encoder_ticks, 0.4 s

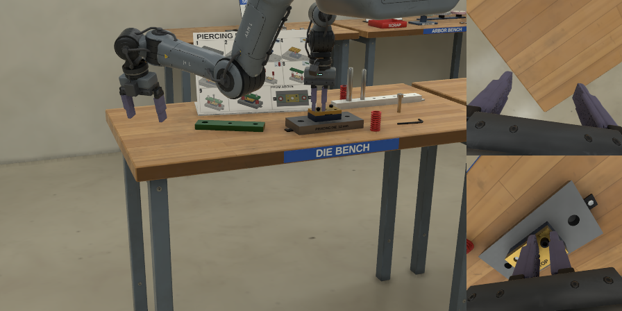R joints 90 32 -132 93 -48 -2 -166, 464 -234 74, 0 0 -100, 69 72 0, 20. L joints 25 -2 13 79 36 -102 72, 559 318 117, 11 -22 -97, -88 -48 1, 94. Torso joints 610. Base. Camera -956 1050 566, 78 -53 -32, -56 -83 -1
3072,2413,545,3107,1505,2026,159,20,2329,2030,2200,2949,2463,891,2862,94,610,0,0,2048

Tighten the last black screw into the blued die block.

3075,2410,541,3107,1508,2028,132,0,2329,2030,2201,2949,2463,891,2862,94,610,0,0,2048
